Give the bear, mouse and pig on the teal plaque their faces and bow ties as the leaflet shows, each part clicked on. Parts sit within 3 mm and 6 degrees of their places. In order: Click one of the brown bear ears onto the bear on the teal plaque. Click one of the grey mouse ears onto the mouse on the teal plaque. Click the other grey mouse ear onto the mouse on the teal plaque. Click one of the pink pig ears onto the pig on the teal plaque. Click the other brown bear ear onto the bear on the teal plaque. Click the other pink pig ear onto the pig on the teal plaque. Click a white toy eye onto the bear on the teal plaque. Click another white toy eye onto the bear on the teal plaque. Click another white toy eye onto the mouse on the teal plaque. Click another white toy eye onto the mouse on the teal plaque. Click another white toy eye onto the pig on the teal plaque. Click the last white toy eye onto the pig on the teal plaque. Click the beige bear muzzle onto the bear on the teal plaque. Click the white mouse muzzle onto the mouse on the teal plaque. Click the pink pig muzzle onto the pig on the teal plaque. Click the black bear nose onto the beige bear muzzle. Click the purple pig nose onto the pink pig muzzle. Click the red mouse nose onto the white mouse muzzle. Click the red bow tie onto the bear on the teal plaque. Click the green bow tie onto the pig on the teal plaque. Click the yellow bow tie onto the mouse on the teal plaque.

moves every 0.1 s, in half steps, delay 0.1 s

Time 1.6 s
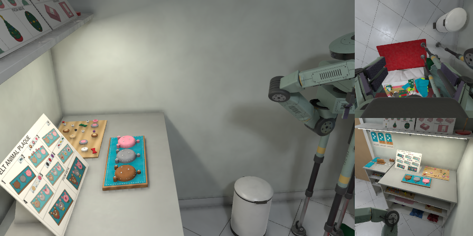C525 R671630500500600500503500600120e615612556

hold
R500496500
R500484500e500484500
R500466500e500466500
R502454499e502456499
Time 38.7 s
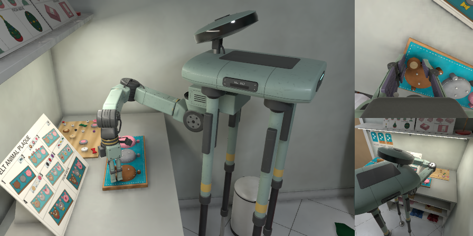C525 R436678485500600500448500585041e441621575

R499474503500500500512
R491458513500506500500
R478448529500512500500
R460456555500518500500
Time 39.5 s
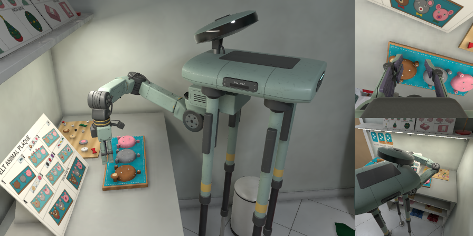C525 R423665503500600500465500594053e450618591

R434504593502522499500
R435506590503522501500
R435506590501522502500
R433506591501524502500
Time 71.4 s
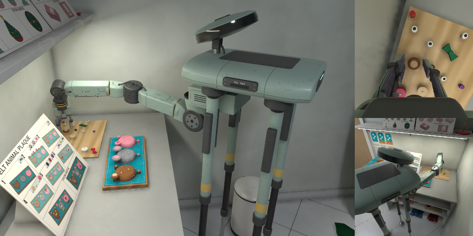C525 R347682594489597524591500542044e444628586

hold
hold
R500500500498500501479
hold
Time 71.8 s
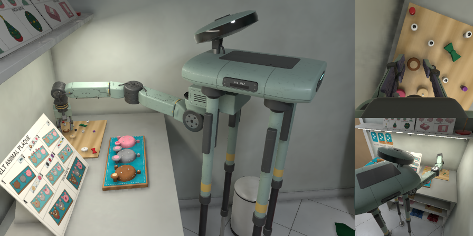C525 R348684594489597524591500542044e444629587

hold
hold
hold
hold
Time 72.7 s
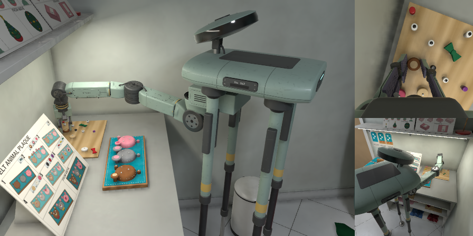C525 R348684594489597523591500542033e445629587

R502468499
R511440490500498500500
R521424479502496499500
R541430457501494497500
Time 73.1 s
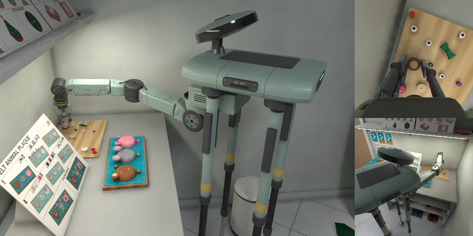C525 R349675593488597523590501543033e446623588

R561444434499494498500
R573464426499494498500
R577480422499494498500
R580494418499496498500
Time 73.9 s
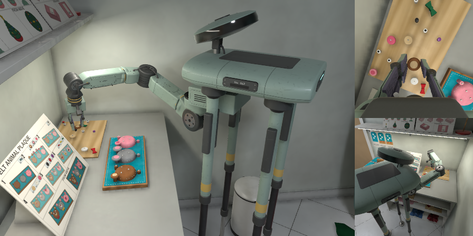C525 R377663564486596523586501551033e460611601

R579502416499494498500e504492500
R576500420498496496500
R577500417498496496500
R577500417499494498500
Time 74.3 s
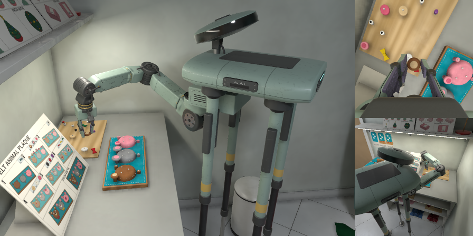C525 R394663546485596522584500554033e462609601

R578502419499494498500
R576502420499494498500
R577502417499494498500
R577504417499494498500e474494461
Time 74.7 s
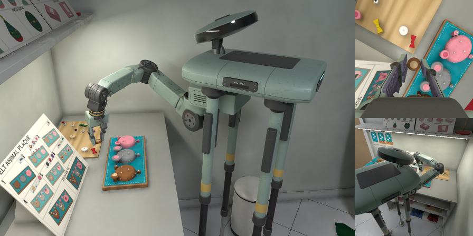C525 R411663529484596522581500558033e460605597

R576506420499494498500e460520460
R572514424499494498500e456524457
R563522433e466510454
R546524453499496498500
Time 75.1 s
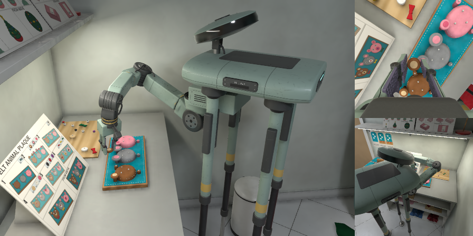C525 R429666510484596521578500562033e451606585

R523522475
R507514492
hold
hold
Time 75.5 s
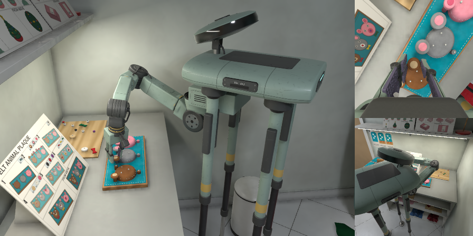C525 R434669505484597520578500563033e449607583

hold
R499514498
R499524498
R499526498
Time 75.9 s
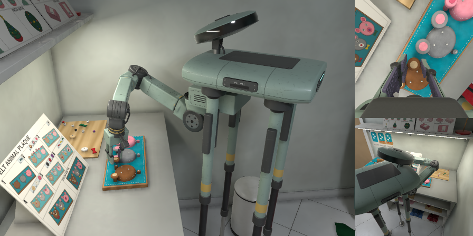C525 R434671505484597520578500563033e449608583

R500518500
R500514500
R500512500
R500514500
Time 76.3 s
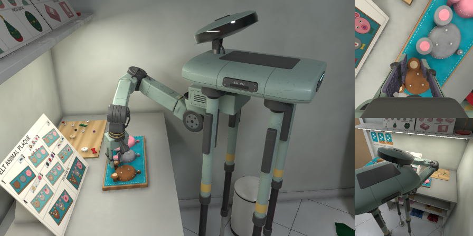C525 R434676505484597520578500563033e448610582

R498516501
R498518501
R498524501
R498524501
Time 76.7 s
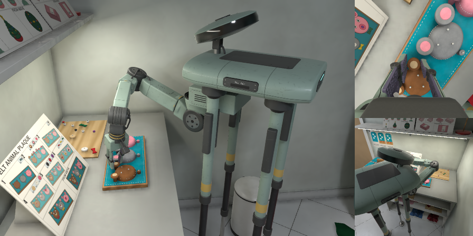C525 R434677505483597520578500563033e448610582

hold
hold
R500512500
R500500500
R500498500
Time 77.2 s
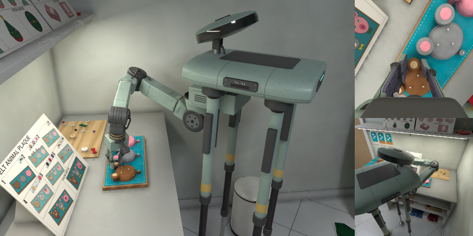C525 R434677505483597520578500563033e448610582

hold
hold
hold
hold
R499498498502500499510
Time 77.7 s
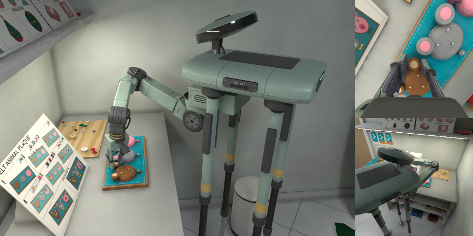C525 R434677505483597520578500563033e448610583

R499500498500500500509
hold
hold
hold
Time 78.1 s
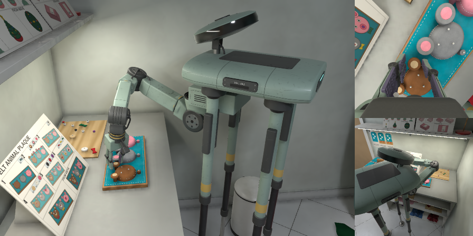C525 R434676504483597519578501563042e448610583

R501498502
R501490502
R498476501
R490460507500494500500
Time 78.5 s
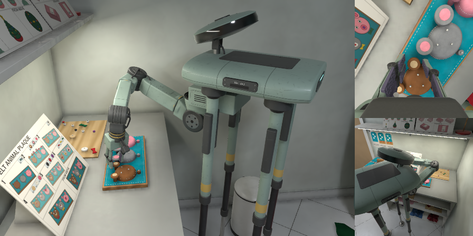C525 R434675505484597520578500563042e448610583

R475450517500486500500
R450460538501478502500
R426474554501474502500
R415490562501472502500
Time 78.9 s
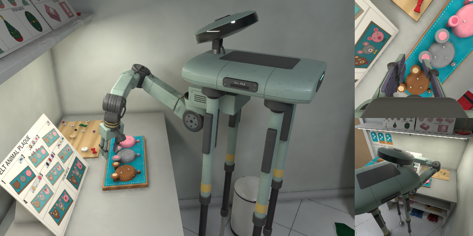C525 R426666511480596518569501572042e452608588

R409498565501470502500
R406502562502470504500
R403504557502470504500
R397506549502470504500
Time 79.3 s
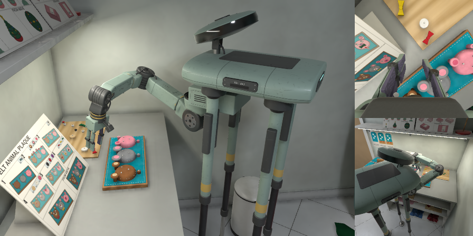C525 R406665524476596513552501586042e456613598

R395506541502470504500
R392506529502468504500
R391506518502468504500
R387506511500470504500
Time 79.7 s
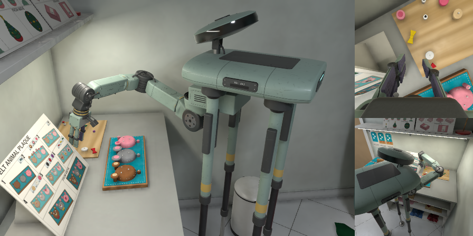C525 R380666533473596508528500596042e453620597

R390508503500470504500
R390512499500470504500
R395520496502472504500
R411530497502476504500
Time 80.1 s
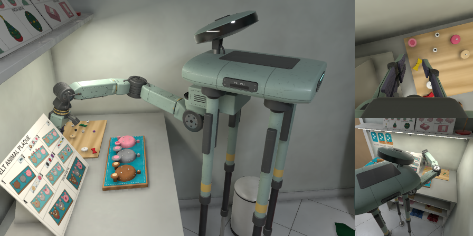C525 R356669534471596501506500600042e445624587

R438536497501480506500
R465534497500486504500
R485526496499492503500
R497514495499496503500
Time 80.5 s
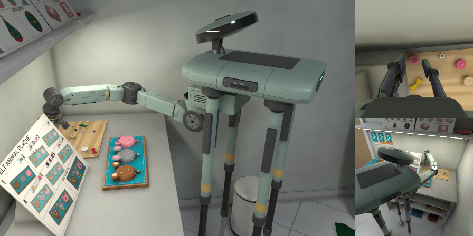C525 R348675534470595498496500600042e442628583

R499504498
hold
hold
R500510500
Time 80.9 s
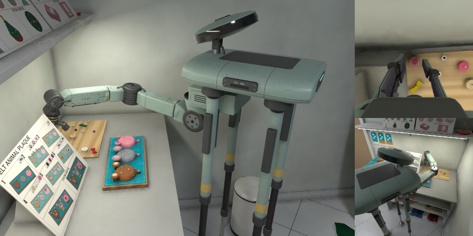C525 R347676533469595498495500600042e442629583

R496520502
R496528502
R498528501
R498520501
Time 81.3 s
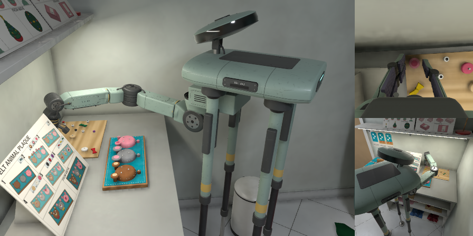C525 R347681534469595498495500600042e442631583

R498512501
R500506500
hold
hold
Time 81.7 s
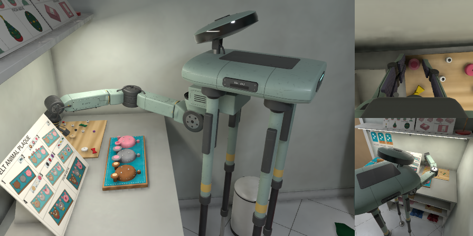C525 R347683534469595498495500600042e442633583

R500500500500500500477
hold
hold
hold
hold
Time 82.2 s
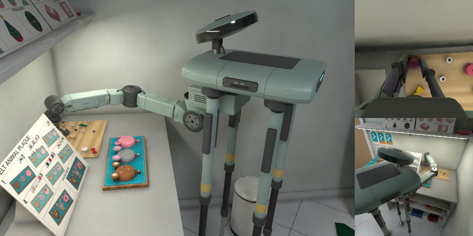C525 R347683534469595498495500600029e442633583

hold
hold
hold
hold
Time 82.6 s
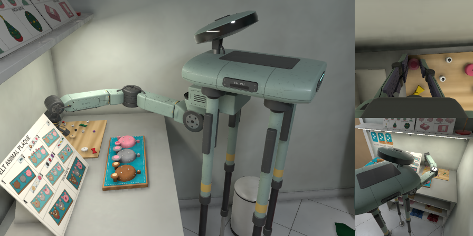C525 R347683534469595498495500600029e442633583

hold
R500488500
R501472502
R509448505500510500500
R523430511500520500500e509468509
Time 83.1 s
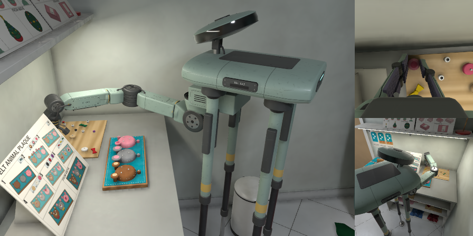C525 R347681534469595498495500600028e442631583

R549428523502528499500
R573442535502532499500
R590462542499532498500
R599480547499532498500
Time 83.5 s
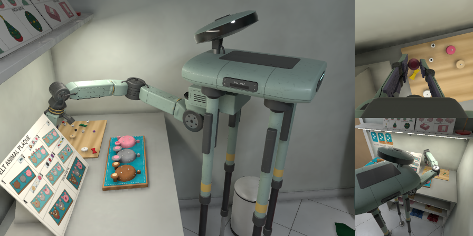C525 R357666538468595505514500599028e447623590

R602492548501534497500
R604496549501534497500
R604500547500534496500
R604502549498534496500
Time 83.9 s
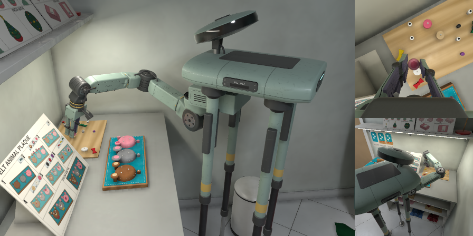C525 R382663550470594513541500591028e464618608

R604502547499534498500e562494550
R604502547501534497500
R604506547500534496500
R604510547498534496500
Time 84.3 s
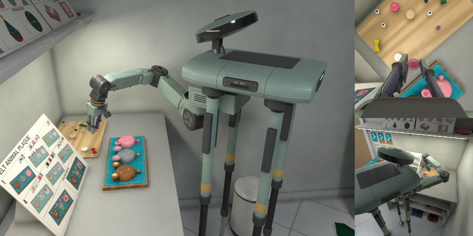C525 R404663560474595520562500578028e479616618

R592516542499530498500
R578520535501526497500
R552524524501520497500
R526522512499512498500
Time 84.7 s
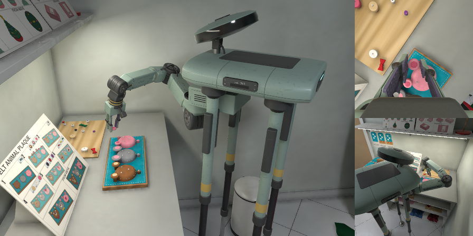C525 R421666568479595524576501565028e489616624

R509514505499506498500
hold
hold
hold
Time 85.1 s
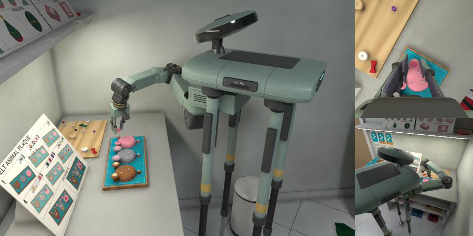C525 R424669569481595525580500560028e492616625

R500514500
R501526502
R501526502
R501518502
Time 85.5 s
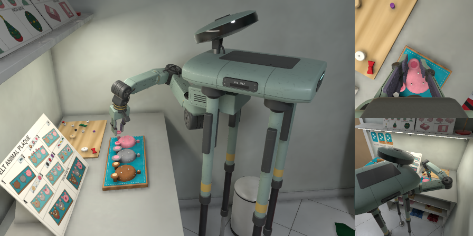C525 R424673570481595525580500560028e491618626

R502514499
R500512500
R498514501
R498516501
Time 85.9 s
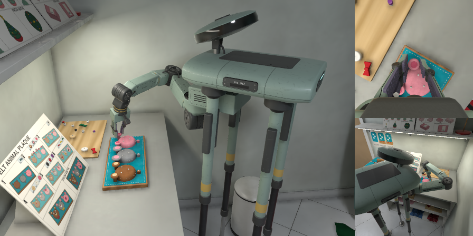C525 R425676570481595525580500560028e491619626

R498518501
R498526501
hold
hold
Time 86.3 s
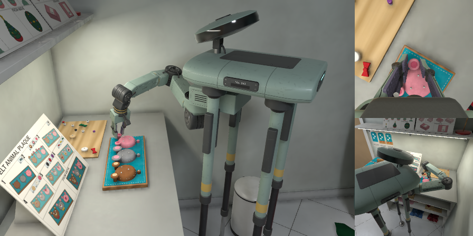C525 R425676570481595526580500560028e491619626

R498512501
R500500500
R500498500
hold
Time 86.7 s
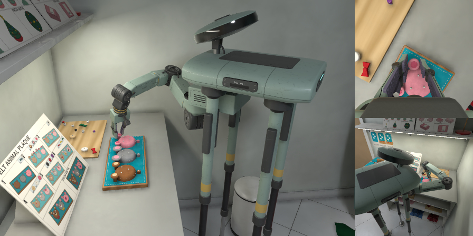C525 R425676570481595526580499560028e491619626

hold
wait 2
R500498500498500501510
R500500500498500501509
hold
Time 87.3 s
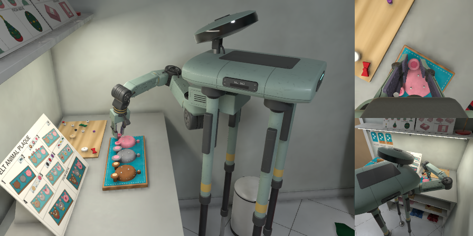C525 R425676570482595525580499560030e491619626

hold
hold
hold
R500490500
R500476500500502500488e499496498
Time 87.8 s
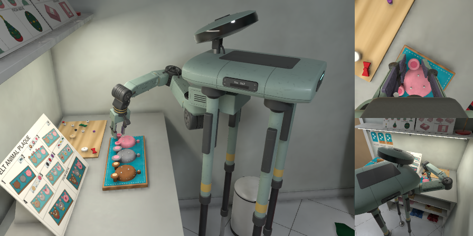C525 R425676570481595525580500560038e491619626

R489462505497508499500
R476458510495516498500
R451466522490526498500
R428476531487532497500
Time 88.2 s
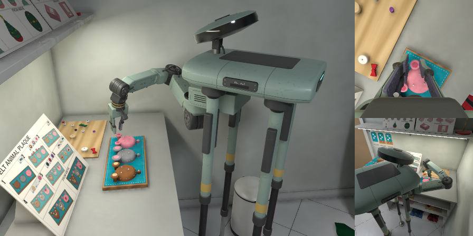C525 R422669571483596524583501555026e491617625

R418490536487536497500
R414498538487536497500
R413504541488536499500
R413506541488536499500
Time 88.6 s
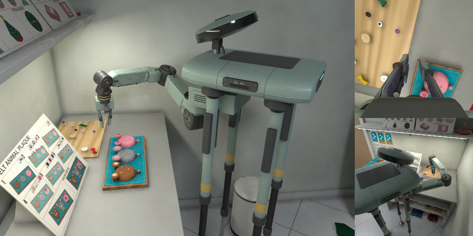C525 R405666578491598517595503532026e482618621

R412512539488538499500
R412516539488536499500
R416522537488536499500
R421526534488534499500
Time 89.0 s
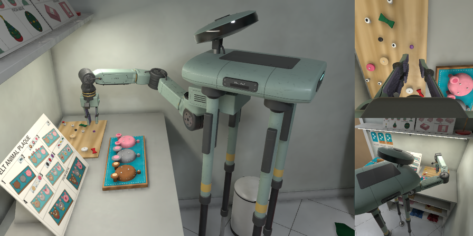C525 R386668587497600510600502505026e471621615

R434534528489530501500
R454536520492524502500
R475532512496518500500
R489522505498510501500
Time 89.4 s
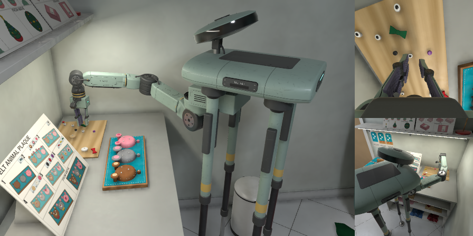C525 R373674593500600501598500482026e461626608

R496512500
hold
hold
hold
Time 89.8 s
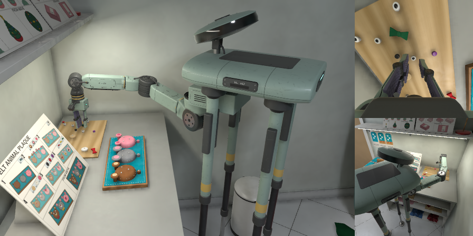C525 R371677593500600500597500478026e460628607

R498512501
R498522501
R500528500
R500526500
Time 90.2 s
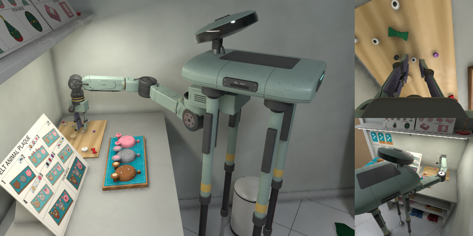C525 R371680593500600500598500478026e460629607

R500520500
R500514500
hold
hold
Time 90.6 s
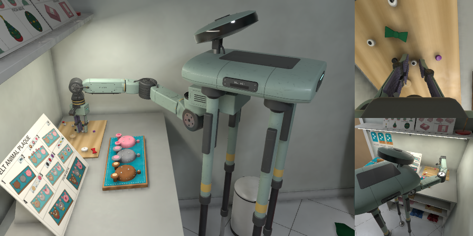C525 R371684594500600500598500478026e460631608

R500500500500500500482
hold
hold
hold
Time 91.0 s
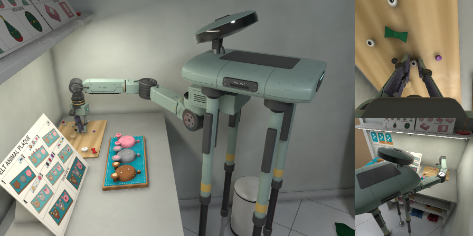C525 R371684594500600500598500478015e460631608

hold
hold
hold
hold
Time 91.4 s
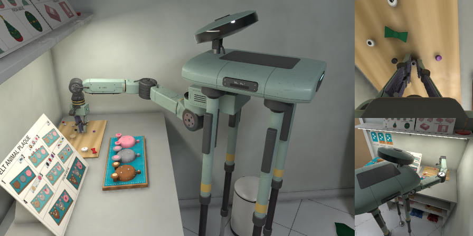C525 R371684594500600500598500478013e460631608

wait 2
R500490500
R499478498500502500500
R503460496500506500500
R506444490500508500500
R520432472500514500500
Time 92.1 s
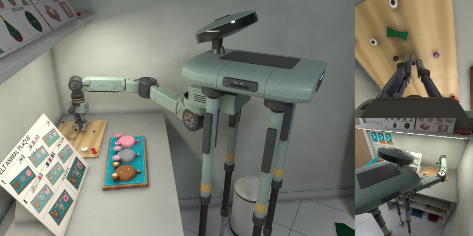C525 R371680593500600500597500476013e460629608

R535432449499518498500
R550444429500520500500
R559466417499522498500e521484514
R563482411499522498500
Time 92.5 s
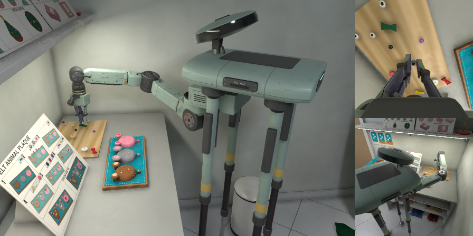C525 R378666583499600501593501464013e463621609

R566492407499522498500
R566498407499522498500
R566500407497522499500
R564500408497522499500
